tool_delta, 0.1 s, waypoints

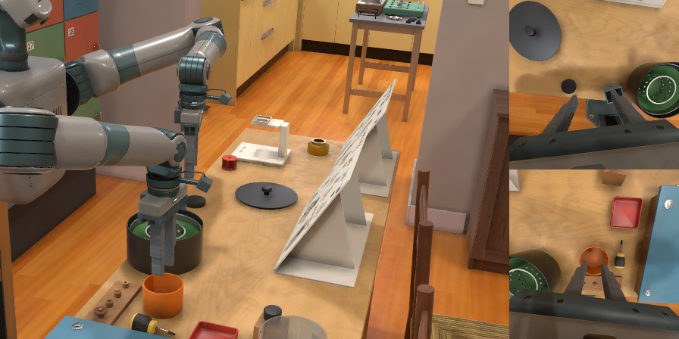R -145 738 1277, 0 100 0, -35 0 -94, 34. L -125 694 1712, 0 100 -1, -1 -1 -100, 80. Base. Camera 846, 2 37 93, 100 -6 0

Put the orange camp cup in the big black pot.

R500500500500502500500 L507454500501500500500 B500500500
